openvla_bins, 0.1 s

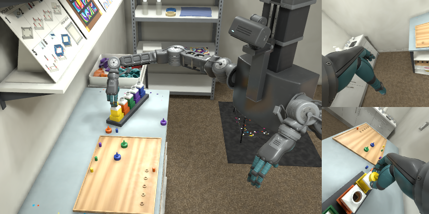R -258 -23 1838, 0 83 55, -10 55 -83, 27, tips 15 26 124, 24 66 125, 7 68 125, -10 40 64. L 325 205 1021, 0 84 54, 81 -31 49, 96, tips 15 12 123, 21 -106 124, 4 -106 125, -13 -107 122. Base. Camera 1103, 0 -84 -54

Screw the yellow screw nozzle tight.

128 128 128 129 160 148 31 128 128 128 128 128 128 127 127 128 128 128 127 128 128 128 128 128 128 255 128 128 128 128 128 128 128 128 128 128 128 128 128 128 128
